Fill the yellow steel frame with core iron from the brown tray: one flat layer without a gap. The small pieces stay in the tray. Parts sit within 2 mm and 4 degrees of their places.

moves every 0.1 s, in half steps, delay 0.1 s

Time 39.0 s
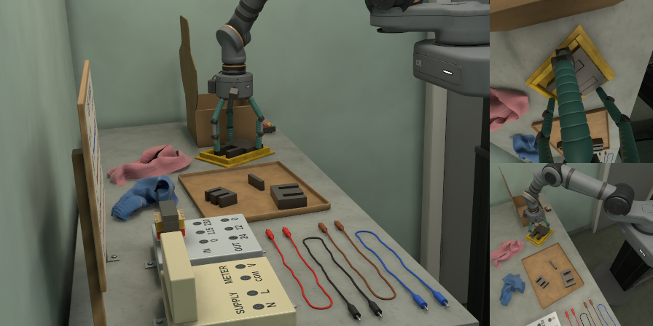C517 R486625696496600497572505569123e524510673

hold
hold
hold
R502486500
R501470496
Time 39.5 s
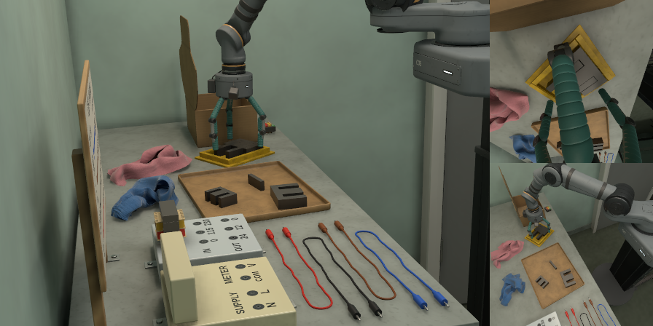C517 R486625696496600497572504569127e524511673

R507456476498502500500
R513454450497508503500
R519464417495512505500
R524480394492516508500
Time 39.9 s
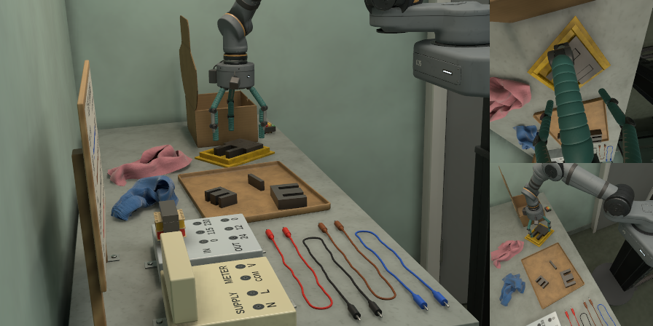C517 R487617690495600496574506567127e525500670

R526492383490520511500
R527500382490522511500
R527502389492522510500e508476430
R524500395492522510500
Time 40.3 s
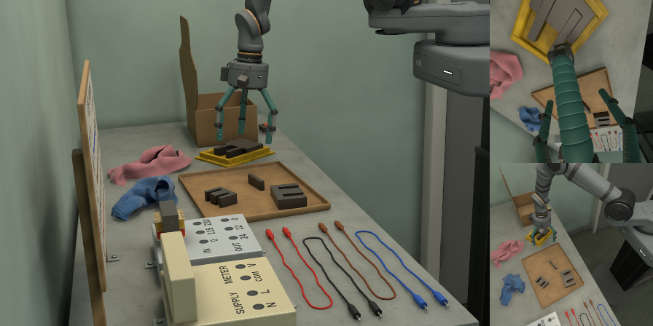C517 R494614663485598492583518553127e527488653

R524500395492522510500
R527502397493522512500e537500415
R528502395493522514500e545500411
R527502389495524514500e548506400
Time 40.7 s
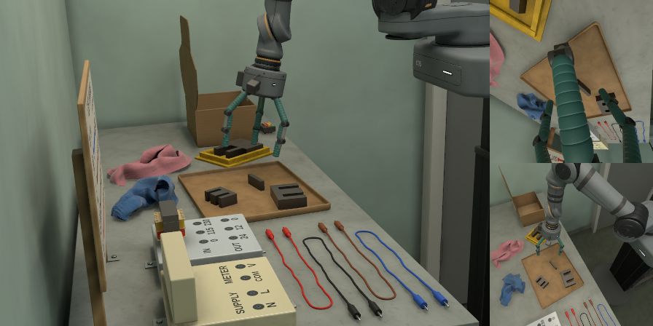C517 R499614640474596490589528537127e536488634

R526500385497522513500
R526500387497520513500
R526500395498518511500e558508400
R525502406499514506500e549508410
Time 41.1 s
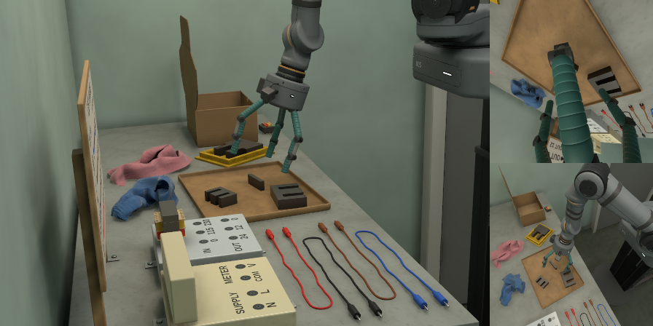C517 R505614615462592492590539521127e549490611

R518504422499512504500
R513506443499508504500
R510506465
R503504485
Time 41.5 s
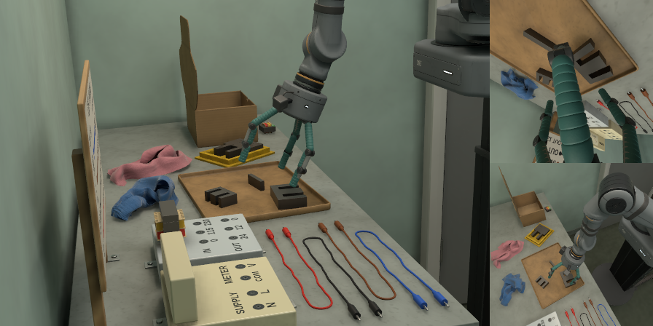C517 R510615600458591494590542514127e556492599

R499504496500500500500
hold
R500500500
hold
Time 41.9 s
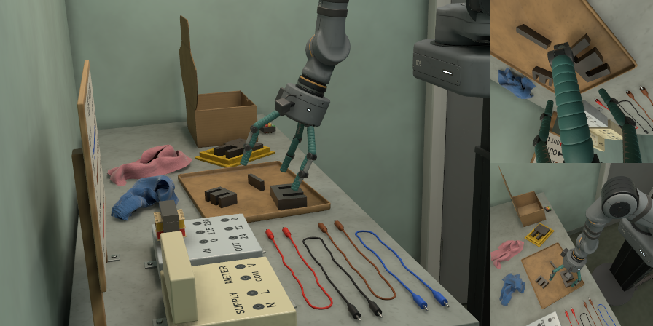C517 R510616599458591494589542514127e556492599

hold
R500512502
R503524505498498499500
R503528503
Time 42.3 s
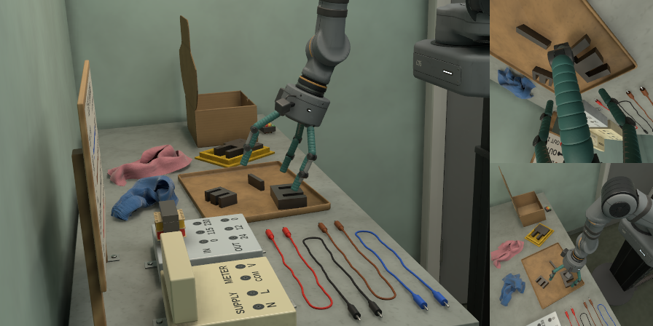C517 R510617599458591494589542514127e555494600

R500524502
R500520500
R500514500
R500506500
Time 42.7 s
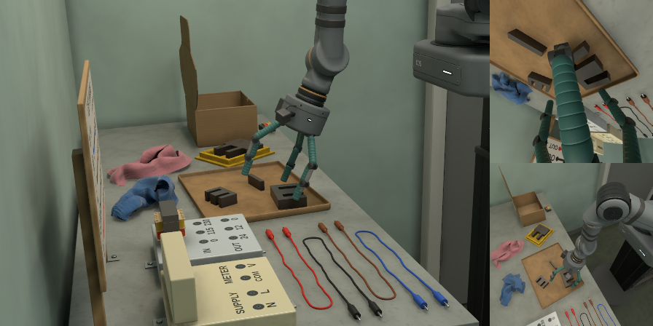C517 R510622600459591493590542515127e554498601

R500502500
hold
hold
R500500500500500500473
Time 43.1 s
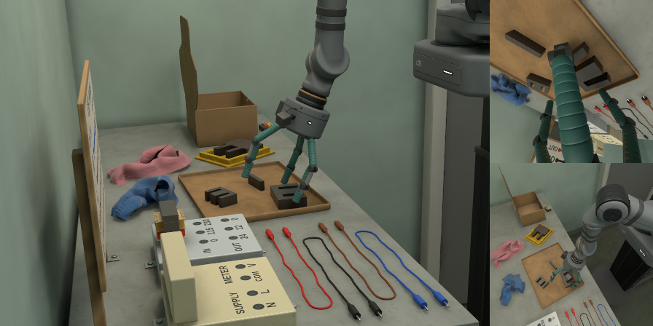C517 R510623600459591493590542514127e554499601

R500502500
hold
hold
hold
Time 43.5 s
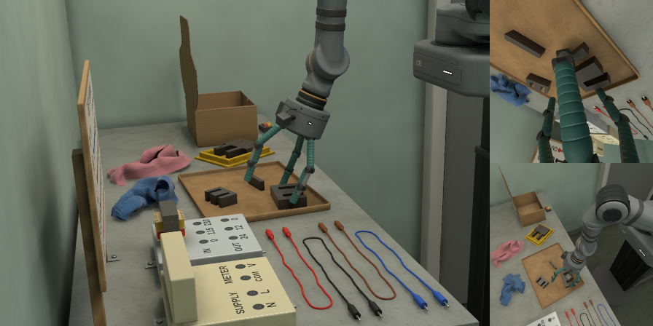C517 R510623600459591493590542514112e554499601

hold
hold
hold
hold
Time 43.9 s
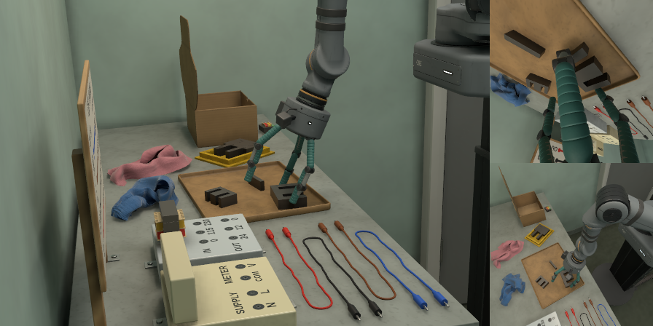C517 R510623600459591493590542514111e554499601

hold
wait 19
R500486500
R499470502
R495450512500498500500
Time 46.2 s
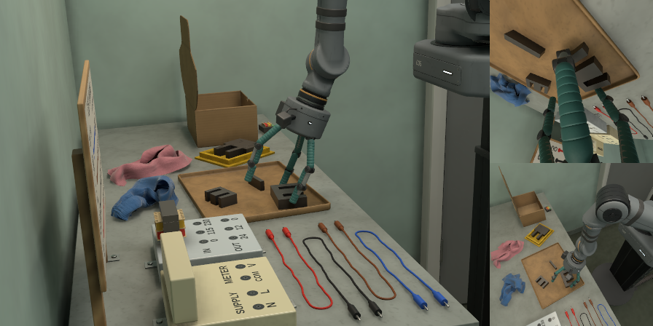C517 R510622600458591493589542514111e555497601

R490440527500494500500
R475450559500490500500
R462470591500486500500
R454484608500480500500
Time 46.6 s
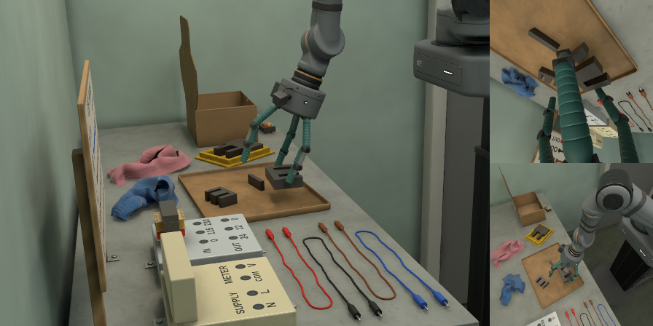C517 R507612606459591492589542518111e553489606

R455492612500478500500
R457494611500478502500
R457492611500476502500
R456492609500474502500
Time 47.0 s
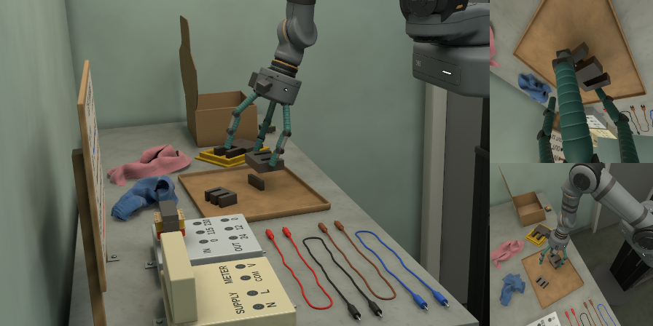C517 R496611632461591484584542535111e539488635

R457494611502474501500
R459494611500476502500
R457492611500478502500
R458494609502478501500
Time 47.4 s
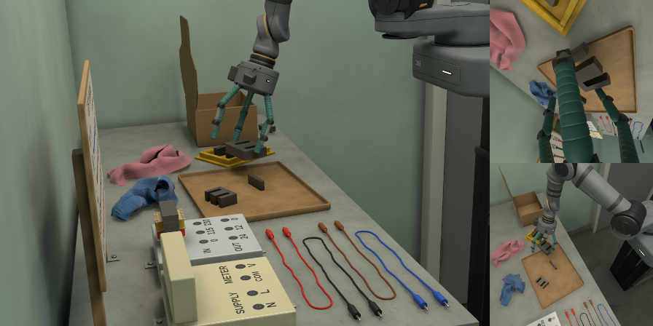C517 R486611656465591476575542550111e531492658

R458494607502480501500
R463496595502484501500
R468500582503490503500
R476504555503494503500
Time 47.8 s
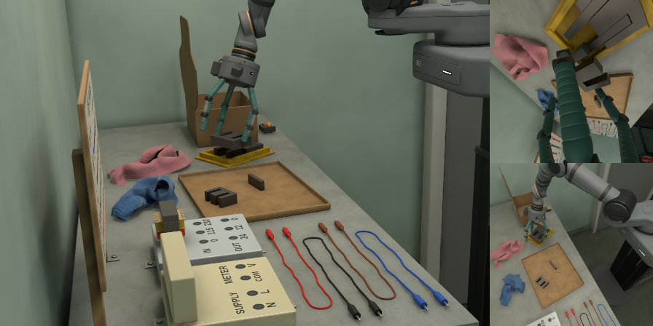C517 R477611678469591471567542561111e529502674

R487506532
R493506514502498501500
R499504504
hold
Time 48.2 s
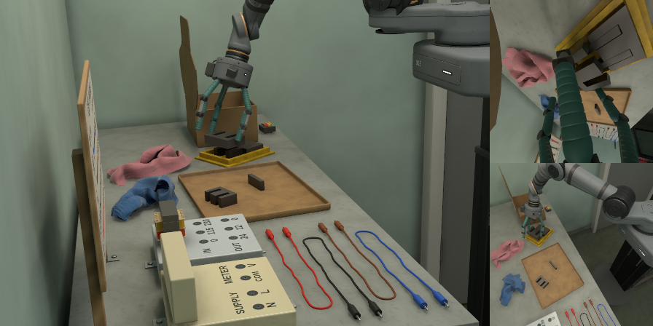C517 R474614684469590471565543563111e529507677

R502498500
hold
hold
hold
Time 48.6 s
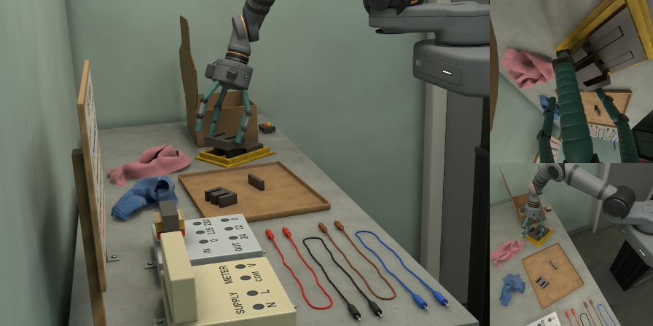C517 R474614684469590471565543563111e529507677

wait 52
R504502501501500496500
R504508501501502494500
R502510501501502496500
R502510501
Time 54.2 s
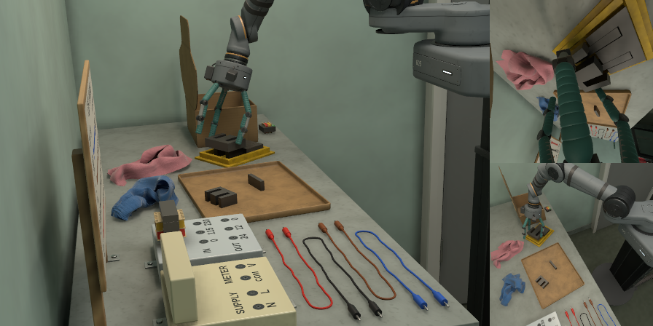C517 R474616684471591471567541562111e528509677

R504512501
R502514501
R502514501
R502512501
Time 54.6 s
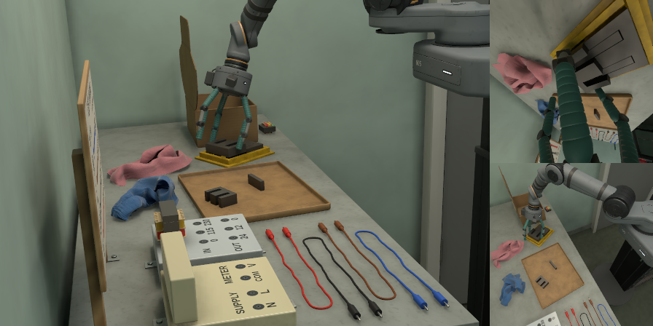C517 R474620684471591471567541562111e528512677

R502508501
R502504501
hold
hold
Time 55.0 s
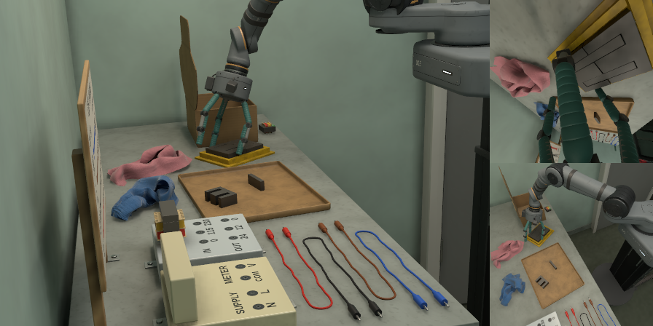C517 R474623684471591471567541562111e528514678

hold
hold
hold
hold
hold
R502498500
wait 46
R502496501500500498517
hold
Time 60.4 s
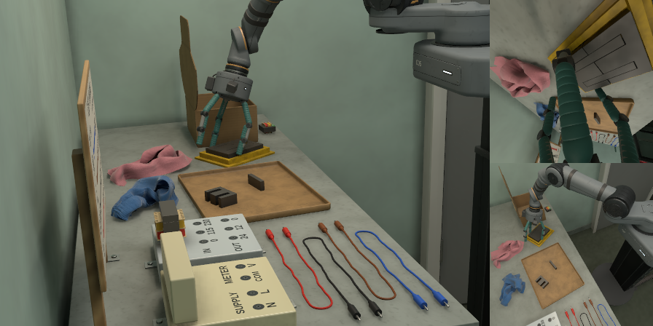C517 R474623684471591472567541562111e528514677

hold
R501496498
R500488498
R500474498
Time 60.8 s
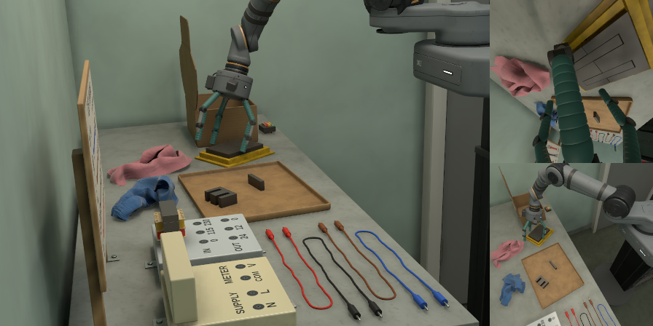C517 R474621684471591472567540562128e528513677

R502454500
R504434499
R509416496
R518408490
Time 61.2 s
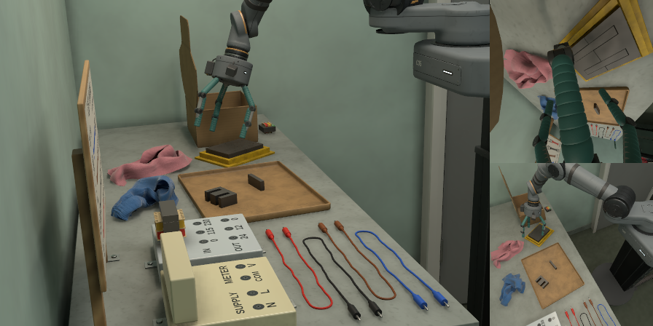C517 R475607684471591472567540562128e530501675

R535422481
R548446476
R552472475
R550494478
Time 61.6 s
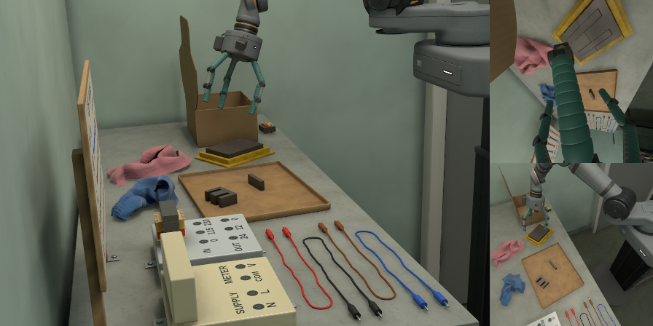C517 R485595680471592472567540562128e537487670

R539502482
R524502488
R513500495
hold
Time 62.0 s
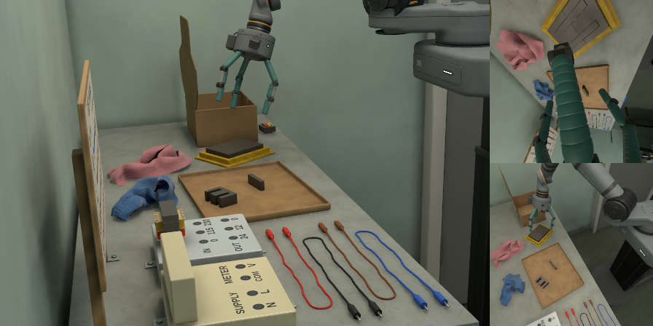C517 R491595677471591472567540562128e539484669

hold
hold
hold
hold
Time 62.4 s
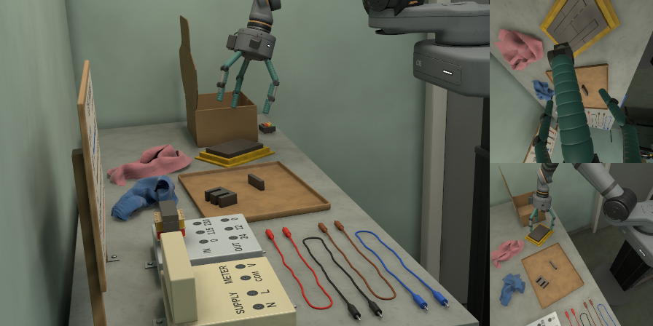C517 R491595677471592472567540562128e539484669

hold
hold
hold
hold
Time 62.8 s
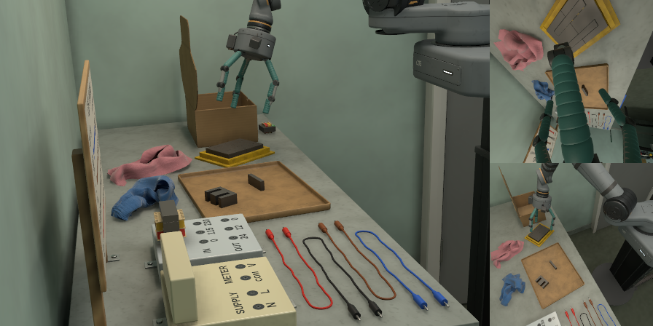C517 R491595677472592472567540562128e539484669

hold
hold
hold
hold
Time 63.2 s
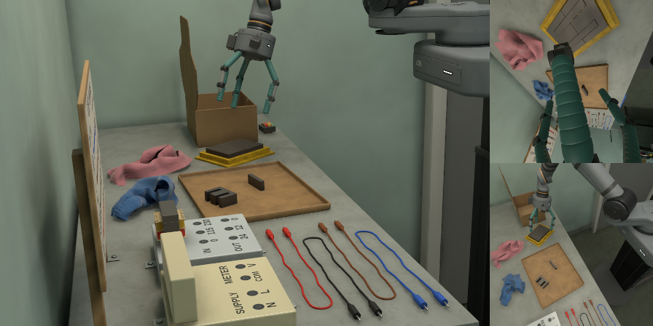C517 R491595677472592472567540562128e539484669

done
